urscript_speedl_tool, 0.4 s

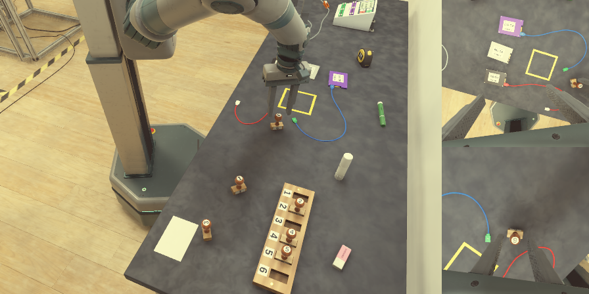R 192 677 771, 0 100 0, -99 0 -14, 50. L 259 479 1040, 0 100 0, 6 0 -100, 128. Base. Camera 755, 1 74 67, 100 -1 0

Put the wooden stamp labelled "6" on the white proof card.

speedl(in_tool([0.000, -0.003, 0.056, 0.00, 0.00, 0.00]), a=5) # right
rq_move(178) # right
speedl(in_tool([0.000, 0.001, 0.000, 0.00, 0.00, 0.00]), a=5) # left
rq_move(0) # left
set_base([0.000, 0.000, 0.000])
